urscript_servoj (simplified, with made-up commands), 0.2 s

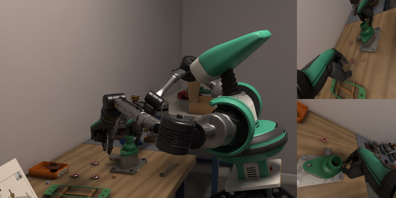R joints 135 27 -114 118 -102 84 -64, 486 -53 88, -2 1 -100, 89 -45 -2, 1, tips 14 35 124, 16 58 124, 7 44 70, -10 41 62, -21 40 56. L joints 129 76 -105 119 102 -59 -3, 492 216 137, 1 0 -100, -71 70 0, 15, tips 15 -26 124, 15 -68 126, 6 -44 74, -10 -40 66, -21 -39 59. Torso joints 165. Base. Camera -102 1554 575, 31 -94 -17, -95 -31 1
right: servoj([2.3476, 0.4631, -1.9926, 2.0510, -1.7857, 1.4616, -1.1216])
right: rq_move(252)
right: set_thumb([0.014, 0.035, 0.124])
right: set_index([0.016, 0.058, 0.124])
right: set_middle([0.007, 0.044, 0.070])
right: set_ring([-0.010, 0.041, 0.062])
right: set_little([-0.021, 0.040, 0.056])
left: servoj([2.2591, 1.3232, -1.8335, 2.0694, 1.7740, -1.0290, -0.0443])
left: rq_move(216)
left: set_thumb([0.015, -0.026, 0.124])
left: set_index([0.015, -0.068, 0.126])
left: set_middle([0.006, -0.044, 0.074])
left: set_ring([-0.010, -0.040, 0.066])
left: set_little([-0.021, -0.039, 0.059])
set_torso([0.165])
set_base([0.000, 0.000, 0.0000])

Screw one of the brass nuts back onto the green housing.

right: servoj([2.3135, 0.3420, -1.9722, 1.9061, -1.6379, 1.6427, -0.8439])
right: rq_move(255)
right: set_thumb([0.016, 0.046, 0.120])
right: set_index([0.018, 0.048, 0.121])
right: set_middle([0.007, 0.044, 0.067])
right: set_ring([-0.010, 0.041, 0.059])
right: set_little([-0.021, 0.040, 0.055])
left: set_index([0.015, -0.067, 0.125])
left: set_middle([0.006, -0.043, 0.074])
left: set_ring([-0.010, -0.041, 0.066])
left: set_little([-0.021, -0.039, 0.060])
set_base([0.000, 0.000, -0.0001])
